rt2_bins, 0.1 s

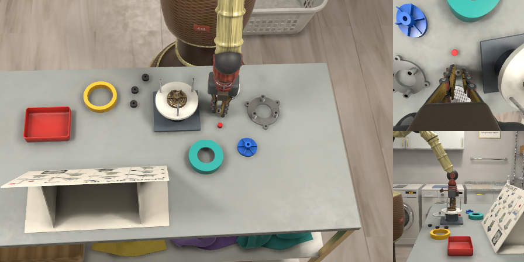R 553 106 22, 0 0 -100, 9 -100 0, 16. Base. Camera 1419 79 1522, -46 -2 -89, -14 99 5

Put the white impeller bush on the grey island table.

0 128 128 128 128 128 128 185 128 128 128
